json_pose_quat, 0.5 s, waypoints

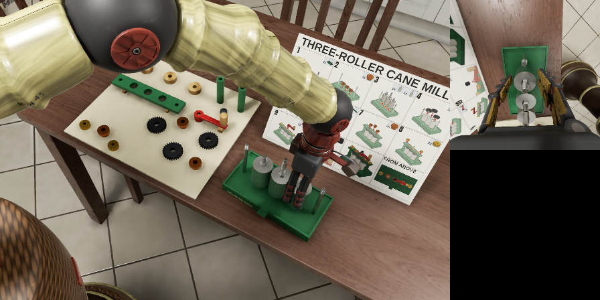R 726 -46 96, 0 0 -100, -88 -48 0, 62. Camera 356 -373 898, 26 51 -82, 90 -44 1
{"arm": {"position": [0.726, -0.046, 0.096], "rotation": [0.002, -0.861, 0.508, 0.001], "gripper": 0.062}}

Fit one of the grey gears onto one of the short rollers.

{"arm": {"position": [0.722, -0.038, 0.130], "rotation": [0.002, -0.859, 0.512, -0.002]}}
